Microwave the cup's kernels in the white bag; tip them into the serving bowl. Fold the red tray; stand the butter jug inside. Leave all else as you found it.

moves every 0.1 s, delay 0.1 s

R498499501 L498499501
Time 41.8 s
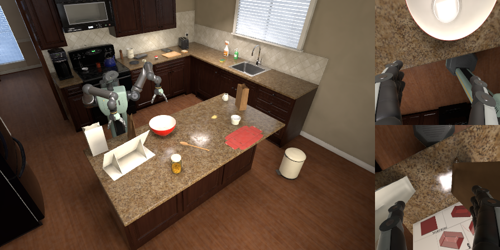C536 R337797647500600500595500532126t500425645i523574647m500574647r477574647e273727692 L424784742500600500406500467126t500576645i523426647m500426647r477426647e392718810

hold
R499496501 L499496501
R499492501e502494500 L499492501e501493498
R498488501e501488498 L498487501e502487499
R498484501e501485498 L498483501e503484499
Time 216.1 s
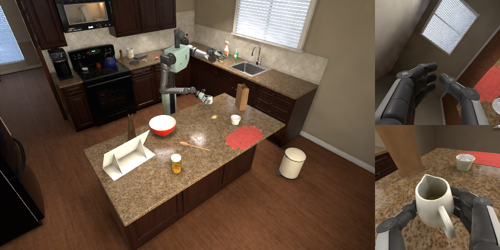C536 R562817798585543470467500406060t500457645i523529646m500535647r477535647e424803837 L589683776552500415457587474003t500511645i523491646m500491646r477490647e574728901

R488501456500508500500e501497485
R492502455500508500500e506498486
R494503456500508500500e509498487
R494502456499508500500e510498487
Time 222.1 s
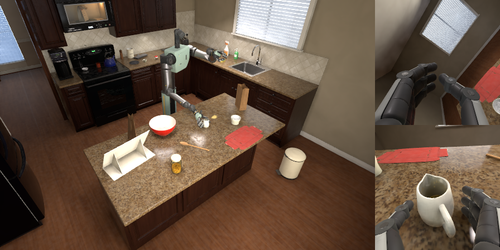C536 R547840717562543434427500431095t500443645i523555647m500555647r477556646e443796815 L589683776552500415457587473003t500511645i523491646m500491646r477490647e574729901

R467471535
R469472532e462503517
R481482520e477500509
Re494500502
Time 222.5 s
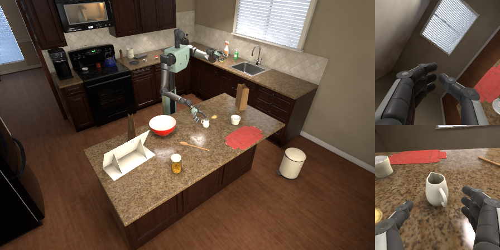C536 R535829730562543434427500431095t500443645i523555647m500555647r477556646e426799824 L588683776552499415458587473003t500511645i523491646m500491646r477490647e574729901

hold
hold
R500498502
hold
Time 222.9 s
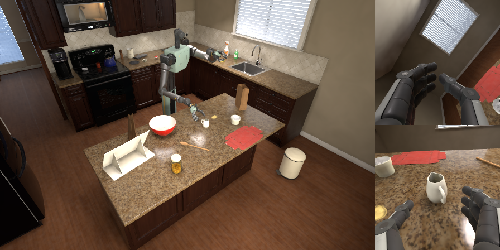C536 R534828731562543434427500431095t500443645i523555647m500555647r477556646e424799824 L589684775552500415457586474003t500511645i523491646m500491646r477490647e574729901

R498497503
R498498503
hold
hold
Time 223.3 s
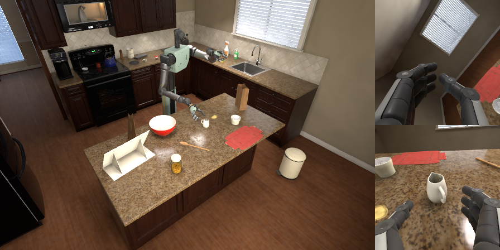C536 R533828732562543434427500431095t500443645i523555647m500555647r477556646e424799825 L589683776552500415457587473003t500511645i523491646m500491646r477490647e574729901

hold
hold
R498469503 L509497532492499504500t500501500i500498500m500498500r500499500
R497439504e495495491 L520496562485499509500t500505500i500495500m500495500r500495500e520533543
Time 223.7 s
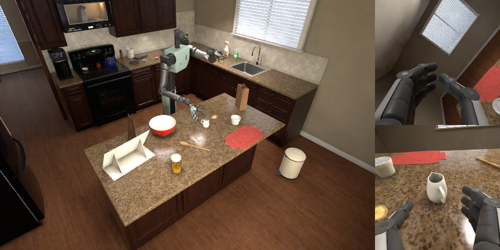C536 R533828732562543434427500431095t500443645i523555647m500555647r477556646e424799825 L589684776552500415457587474003t500511645i523491646m500491646r477490647e574729901

R499426507499500499500e496494486 L527496576482499511500t500508500i500492500m500492500r500492500e519537552
R501427509498499498500e500494486 L527494576482499511500t500511500i500490501m500490501r500489500e513535551
R503431512496496495500e502496490 L525495572482499511500t500512500i500489501m500489501r500488500e507534549
R505433514494493491500e501497492 L524496570482498511500t500512500i500489500m500489500r500489500e502532549
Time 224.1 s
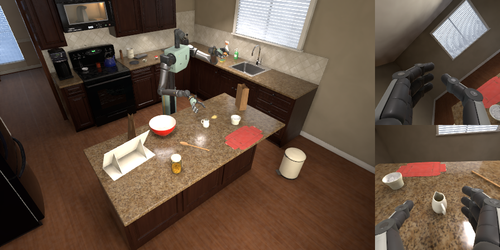C536 R533800735563541434428500431095t500443645i523555647m500555647r477556646e421797821 L599682804554487417446571454017t500518645i523483647m500483646r477483647e582744921

R508435519493491488500e501498494 L523496570482498511500t500508500e499531548
R510435523491490486500e501497494 L524495571481498510500e495528548
R512436525490489486500 L525495573481498510500e492525548
R512436525490489486500 L525495574482498511500e490522547
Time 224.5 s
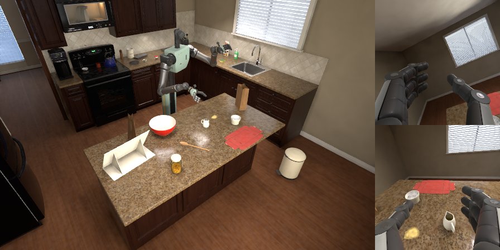C536 R536775741574526438436503424095t500443645i523555647m500555647r477556646e421796818 L608680830558477422438550439037t500528645i523474647m500474647r477473647e582757942

R512436524490489486500 L525495573482499511500e488518545
R512437523491489486500 L524495570482499510500e486515544
R512436524491489485500 L524495571482498510500e485513544
R511441522491490486500 L522495565483498510500e485509539
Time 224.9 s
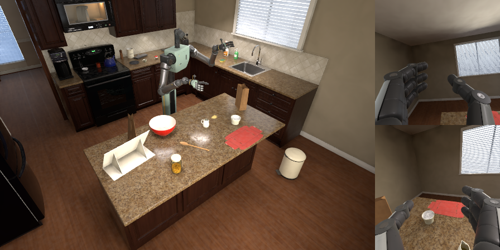C536 R542743753587498451451502413095t500443645i523555647m500555647r477556646e424794813 L621678864565466432433518428039t500529645i523473647m500473646r477473647e577765963

R506464514494494492500 L513497541489499506500
R501488505498498497500 L503498514
R498499499
L498499498500499500500
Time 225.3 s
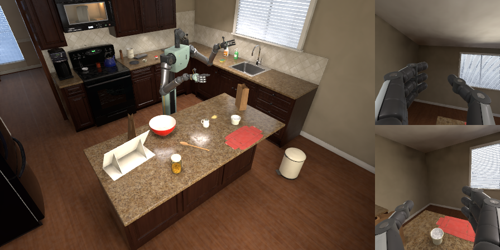C536 R546726760590483460460500409095t500443645i523555647m500555647r477556646e429793809 L627677883569462438433500426039t500529645i523472647m500472646r477473647e573767975

R498500499
hold
hold
hold
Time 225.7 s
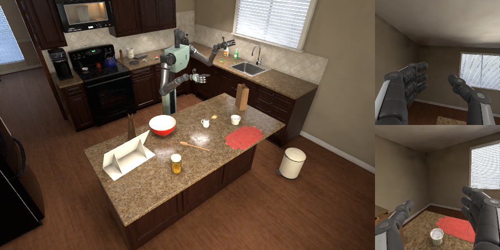C536 R546727759590482460460500408095t500443645i523555647m500555647r477556646e429793809 L627677882570462439434500425039t500529645i523472647m500472646r477473647e573768974

R499500500
R499501499
hold
hold
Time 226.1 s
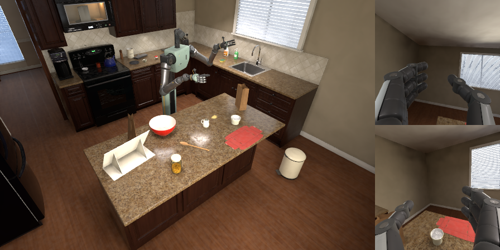C536 R546727759590482460460500409095t500443645i523555647m500555647r477556646e429793809 L627677882570462439434500425039t500529645i523472647m500472646r477473647e573768974

hold
hold
hold
hold
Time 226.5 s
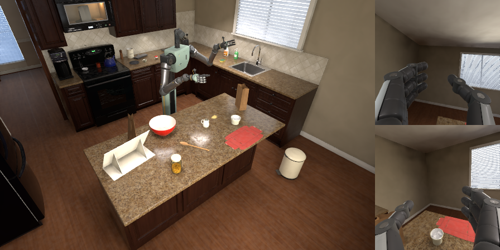C536 R546727759590482460460500409095t500443645i523555647m500555647r477556646e429793809 L627677882570462439434500425039t500529645i523472647m500472646r477473647e573768974

hold
hold
hold
hold
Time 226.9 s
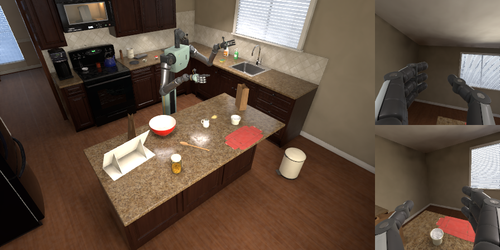C536 R546727759590482460460500409095t500443645i523555647m500555647r477556646e429793809 L627677882570462439434500425039t500529645i523472647m500472646r477473647e573768974

hold
hold
hold
hold
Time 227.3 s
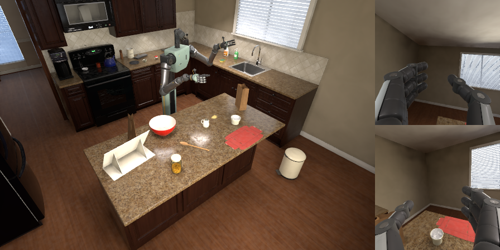C536 R546727759590482460460500409095t500443645i523555647m500555647r477556646e429793809 L627677882570462439434500425039t500529645i523472647m500472646r477473647e573768974

hold
hold
hold
hold
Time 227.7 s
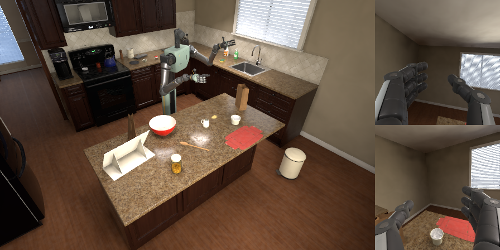C536 R546727759590482460460500409095t500443645i523555647m500555647r477556646e429793809 L627677882570462439434500425039t500529645i523472647m500472646r477473647e573768974

hold
hold
hold
hold
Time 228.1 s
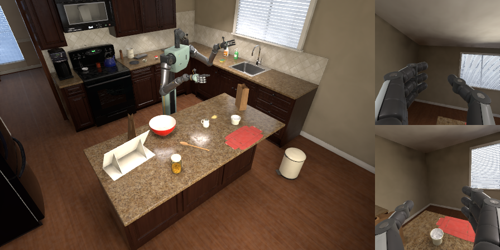C536 R546727759590482460460500409095t500443645i523555647m500555647r477556646e429793809 L627677882570462439434500425039t500529645i523472647m500472646r477473647e573768974

hold
hold
hold
hold
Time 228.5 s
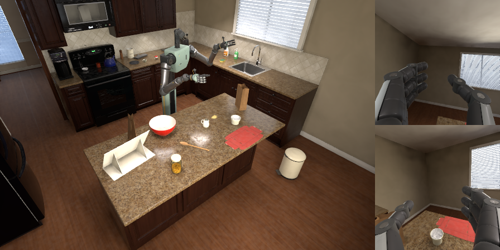C536 R546727759590482460460500409095t500443645i523555647m500555647r477556646e429793809 L627677882570462439434500425039t500529645i523472647m500472646r477473647e573768974

hold
hold
hold
hold
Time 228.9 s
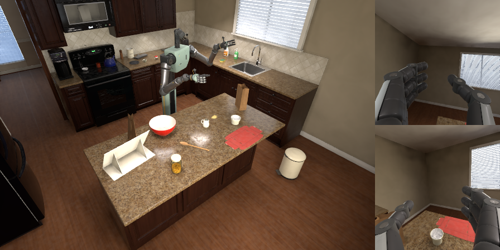C536 R546727759590482460460500409095t500443645i523555647m500555647r477556646e429793809 L627677882570462439434500425039t500529645i523472647m500472646r477473647e573768974

hold
hold
hold
hold
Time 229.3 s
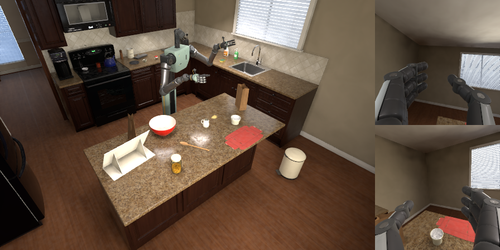C536 R546727759590482460460500409095t500443645i523555647m500555647r477556646e429793809 L627677882570462439434500425039t500529645i523472647m500472646r477473647e573768974

hold
hold
hold
hold
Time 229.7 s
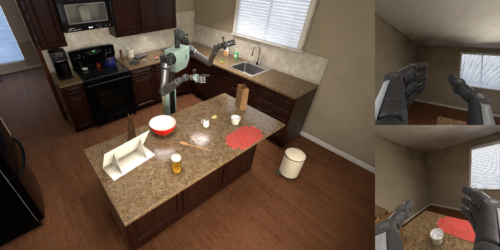C536 R546727759590482460460500409095t500443645i523555647m500555647r477556646e429793809 L627677882570462439434500425039t500529645i523472647m500472646r477473647e573768974

hold
hold
hold
hold
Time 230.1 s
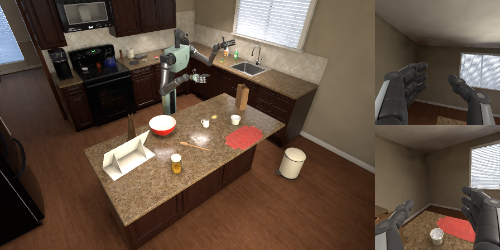C536 R546727759590482460460500409095t500443645i523555647m500555647r477556646e429793809 L627677882570462439434500425039t500529645i523472647m500472646r477473647e573768974

hold
B500500501
B500502505
B500505512
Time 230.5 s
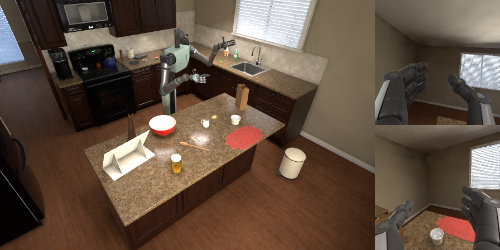C536 R546727759590482460460500408095t500443645i523555647m500555647r477556646e429793809 L627677882570462439434500425039t500529645i523472647m500472646r477473647e572768974

B500508519
B501510526
B501513533
B501515539
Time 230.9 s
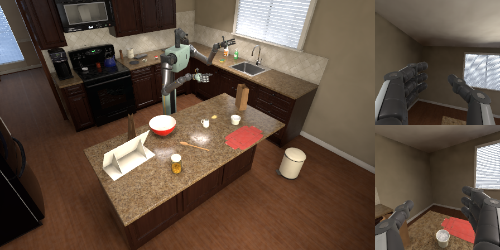C536 R555727766592482465465500406095t500443645i523555647m500555647r477556646e436793810 L630677894573462443438500421039t500529645i523472647m500472646r477473647e571768983

B500518545
B500520551
B500522556
B500524562
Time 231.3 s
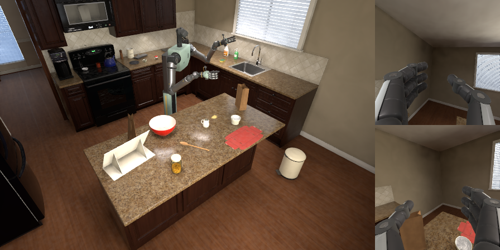C536 R579727787596482478478500403095t500443645i523555647m500555647r477556646e454793815 L635677923580462453449500414039t500529645i523472647m500472646r477473647e564768999

L499499503 B500526566
B500528571
B500529574
B500530576
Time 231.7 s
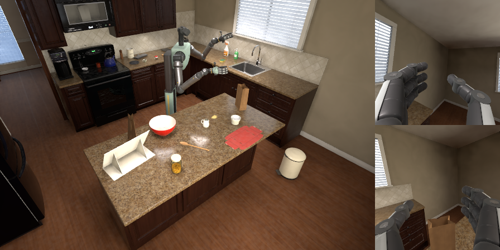C536 R607727824598482498498500400095t500443645i523555647m500555647r477556646e480793826 L635677969588462470468500405039t500529645i523472647m500472646r477473647e550767999

B500531580
B500532582
B500533583
B500533583
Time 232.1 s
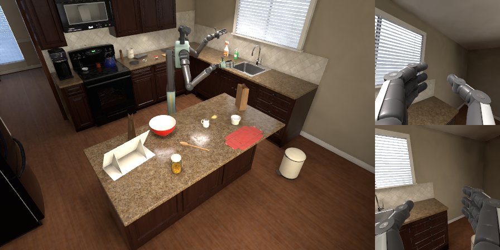C536 R631727874596482521522500402095t500443645i523555647m500555647r477556646e507793846 L624677999592462492491500400039t500529645i523472647m500472646r477473647e525767999

B499533585
B499532583
B500532582
B500531579
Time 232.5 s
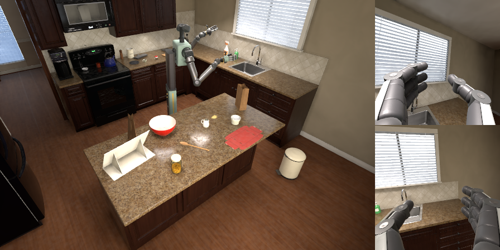C536 R642727925589482542543500410095t500443645i523555647m500555647r477556646e529793873 L602677999592462513514500401039t500529645i523472647m500472646r477473647e491767999

B500531578
B500529574
B500528572
B500526568
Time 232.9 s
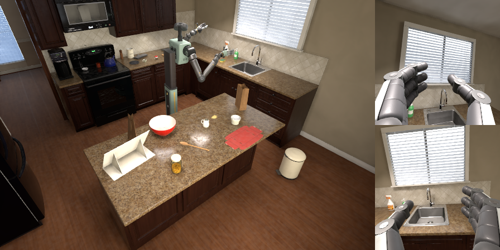C536 R639727988574482565566500424095t500443645i523555647m500555647r477556646e543793903 L562677999585462537540500408039t500529645i523472647m500472646r477473647e456767999

B500524563
B500523558
B500521553
B501519547
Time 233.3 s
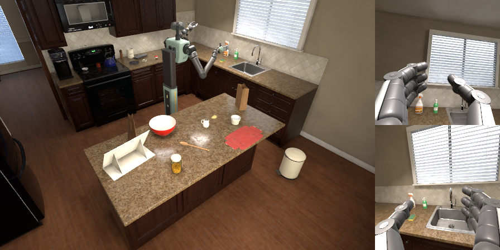C536 R626727999560482578579500439095t500443645i523555647m500555647r477556646e549793929 L526677999576462553557500418039t500529645i523472647m500472646r477473647e424767999

B501516541
B501514535
B500511529
B500508522
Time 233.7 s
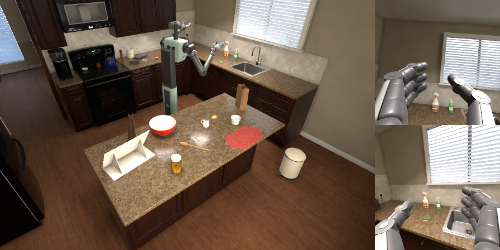C536 R613727999550482585586500450095t500443645i523555647m500555647r477556646e550793948 L500677999569462562567500426039t500529645i523472647m500472646r477473647e403767999

B500506515
B500503508
B501501504
B502500505
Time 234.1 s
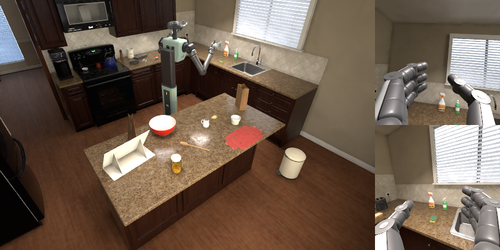C536 R608727999545482587589500454095t500443645i523555647m500555647r477556646e550793954 L490677999566462565571500429039t500529645i523472647m500472646r477473647e395767999

B504501511
B506502519
B508503525
B510503531
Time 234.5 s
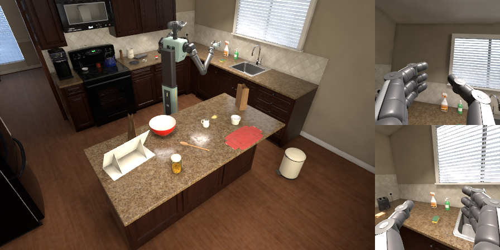C536 R606727999542482589590500457095t500443645i523555647m500555647r477556646e552793959 L485677999563462568573500432039t500529645i523472647m500472646r477473647e391767999

B512503538
B514504543
B516505549
B517506554
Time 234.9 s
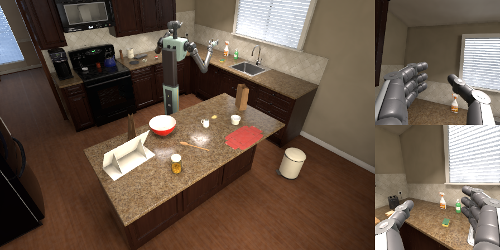C536 R597727999532482593595500467095t500443645i523555647m500555647r477556646e556793976 L467677999555462574580500440039t500529645i523472647m500472646r477473647e380767999

B519506559
B520506563
B522507568
B522508570
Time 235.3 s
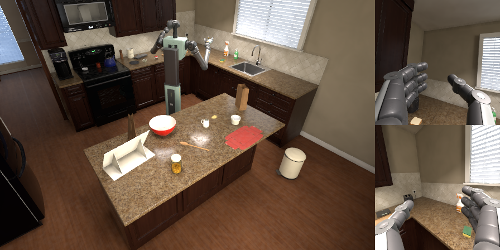C536 R578727999515482597599500485095t500443645i523555647m500555647r477556646e560793999 L438677999541462583590500455039t500529645i523472647m500472646r477473647e363767999

B523508574
B525509578
B526509581
B526509582
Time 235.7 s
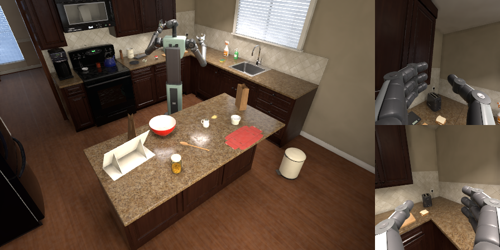C536 R547727999493482598600500507095t500443645i523555647m500555647r477556646e556793999 L400677999522462590597500476039t500529645i523472647m500472646r477473647e343767999

B526509583
B527510584
B527510584
B526509584
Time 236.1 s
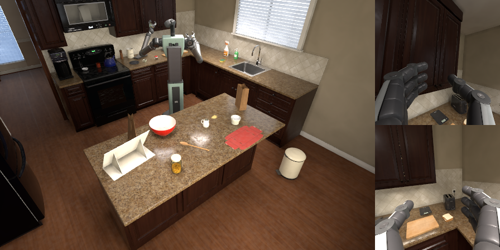C536 R502727999469482593595500532095t500443645i523555647m500555647r477556646e544793999 L356677999498462593600500502039t500529645i523472647m500472646r477473647e325767999

B526509584
B526509584
B526509582
B525509578
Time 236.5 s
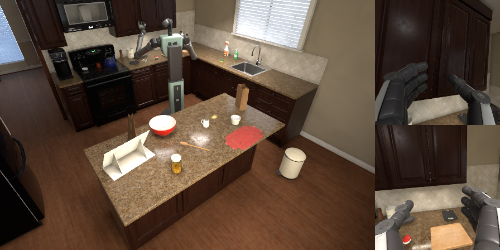C536 R451727999446482582583500555095t500443645i523555647m500555647r477556646e522793999 L316677999475462589596500527039t500529645i523472647m500472646r477473647e311767999

B524509576
B523508573
B522507570
B521507566
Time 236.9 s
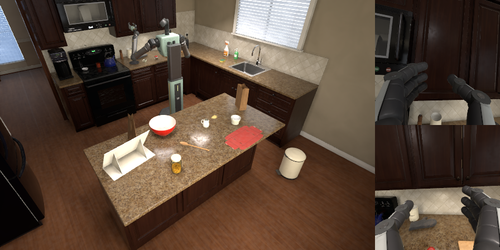C536 R401727999428482567568500573095t500443645i523555647m500555647r477556646e495793999 L283677999455462581587500549039t500529645i523472647m500472646r477473647e304767999

B519507561
B518506557
B517505553
B515504547
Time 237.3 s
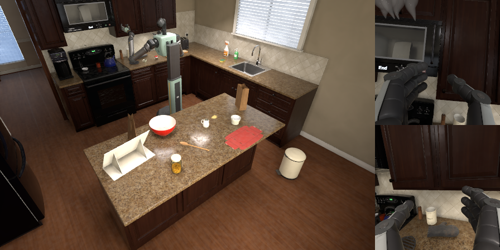C536 R360727999417482552553500585095t500443645i523555647m500555647r477556646e469793999 L262677999440462571576500565039t500529645i523472647m500472646r477473647e303767999

B513504540
B512504535
B510503529
B507502524
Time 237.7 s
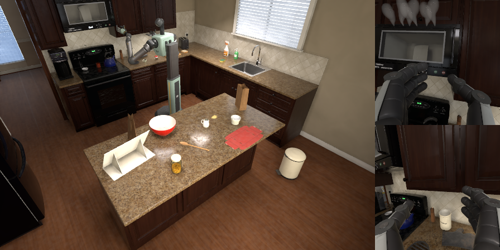C536 R336727999411482542543500590095t500443645i523555647m500555647r477556646e450793999 L251677999432462563568500573039t500529645i523472647m500472646r477473647e303767993

B505501518
B503501510
hold
hold
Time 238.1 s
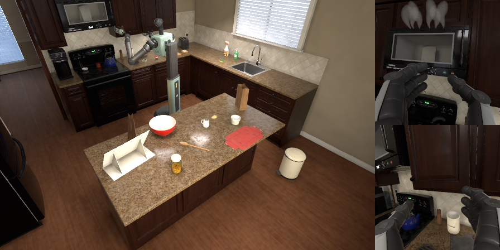C536 R323727999409482536537500593095t500443645i523555647m500555647r477556646e442793999 L246677999428462559563500577039t500529645i523472647m500472646r477473647e305767987

hold
hold
hold
hold
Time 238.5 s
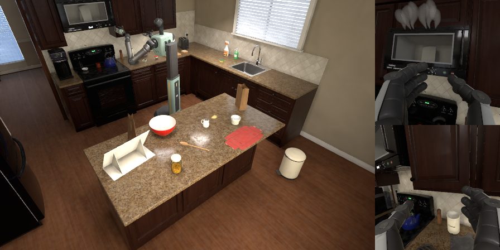C536 R323727999408482536537500593095t500443645i523555647m500555647r477556646e442793999 L247677999428462558563500577039t500529645i523472647m500472646r477473647e305767987

hold
hold
hold
hold
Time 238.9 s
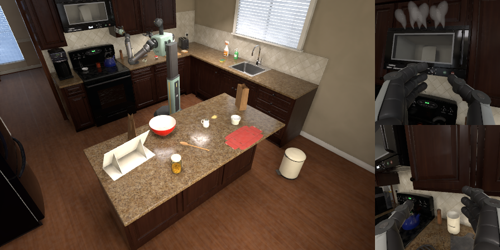C536 R323727999408482536537500593095t500443645i523555647m500555647r477556646e442793999 L247677999428462559563500577039t500529645i523472647m500472646r477473647e304767987

hold
hold
hold
hold
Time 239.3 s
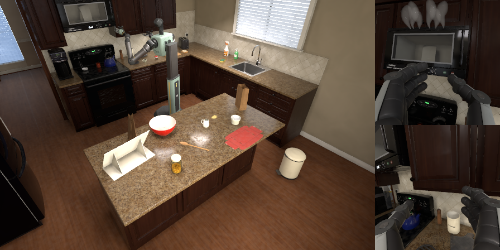C536 R323727999408482536537500593095t500443645i523555647m500555647r477556646e442793999 L247677999428462559563500577039t500529645i523472647m500472646r477473647e304767987

hold
hold
hold
hold
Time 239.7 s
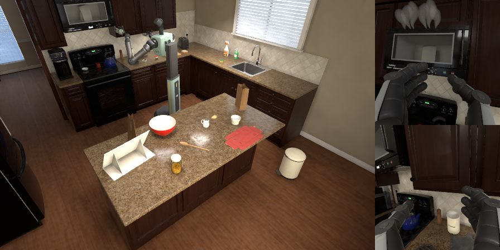C536 R323727999408482536537500593095t500443645i523555647m500555647r477556646e442793999 L247677999428462558563500577039t500529645i523472647m500472646r477473647e305767987

hold
hold
hold
hold
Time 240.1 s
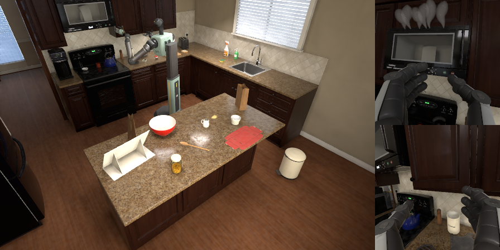C536 R323727999408482536537500593095t500443645i523555647m500555647r477556646e442793999 L247677999428462558563500577039t500529645i523472647m500472646r477473647e305767987

hold
hold
hold
hold
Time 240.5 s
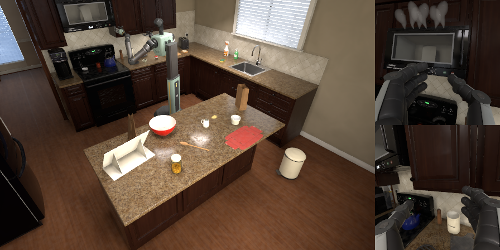C536 R323727999408482536537500593095t500443645i523555647m500555647r477556646e442793999 L247677999428462558563500577039t500529645i523472647m500472646r477473647e305767987

hold
hold
hold
hold
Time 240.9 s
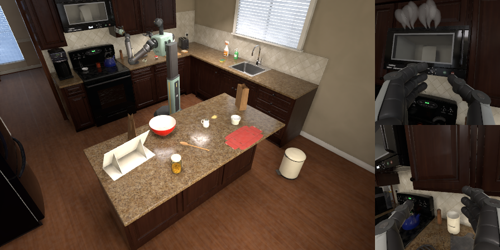C536 R323727999408482536537500593095t500443645i523555647m500555647r477556646e442793999 L247677999428462558563500577039t500529645i523472647m500472646r477473647e305767987

hold
hold
hold
hold
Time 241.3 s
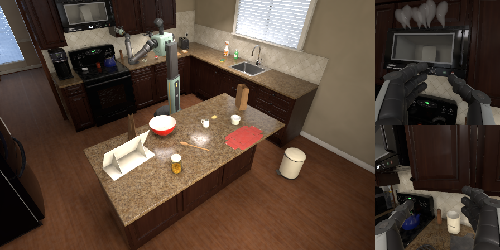C536 R323727999408482536537500593095t500443645i523555647m500555647r477556646e442793999 L247677999428462558563500577039t500529645i523472647m500472646r477473647e305767987

hold
hold
hold
hold
